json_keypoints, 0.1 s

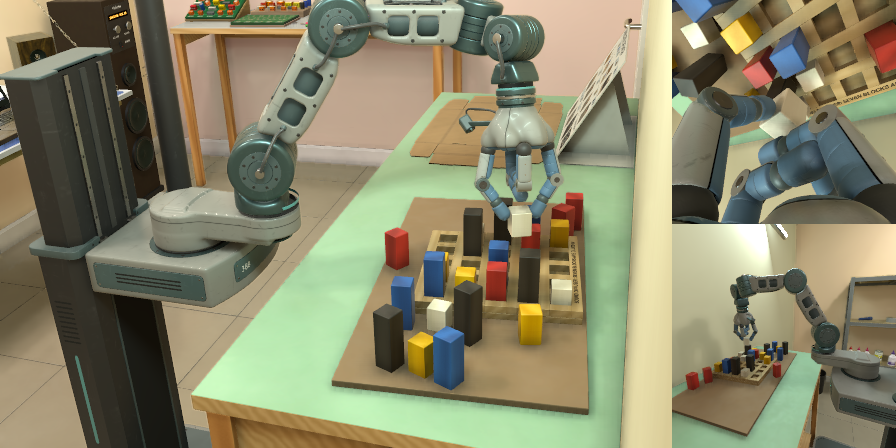R 653 24 1024, 10 -24 -97, 94 34 1, 28, tips 0 -24 158, -16 0 128, 0 23 158, 22 0 96. Base. Camera 803 -1115 1536, -34 84 -42, 94 35 -7
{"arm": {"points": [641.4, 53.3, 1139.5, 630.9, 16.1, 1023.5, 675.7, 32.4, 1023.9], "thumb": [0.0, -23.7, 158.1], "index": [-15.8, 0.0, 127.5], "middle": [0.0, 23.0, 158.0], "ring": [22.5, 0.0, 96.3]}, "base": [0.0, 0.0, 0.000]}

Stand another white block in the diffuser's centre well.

{"arm": {"points": [622.5, 93.2, 1124.5, 612.6, 59.5, 1008.6, 644.7, 65.8, 1008.6], "thumb": [0.0, -19.4, 156.5], "index": [-19.0, 0.0, 124.9], "middle": [0.0, 15.2, 155.1], "ring": [23.4, 0.0, 98.6]}}
